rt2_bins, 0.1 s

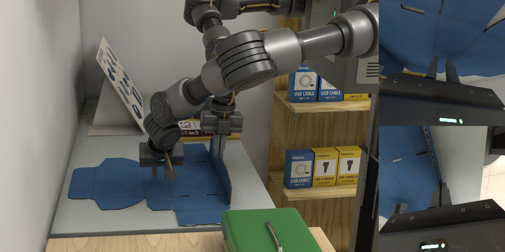R 415 31 940, 6 0 -100, -100 0 -6, 3. L 579 90 914, 0 -58 -82, 100 0 0, 20. Camera 644 1407 1515, -10 -94 -33, -99 10 1

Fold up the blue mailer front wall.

0 128 128 128 128 128 128 254 128 128 128 128 128 128 210
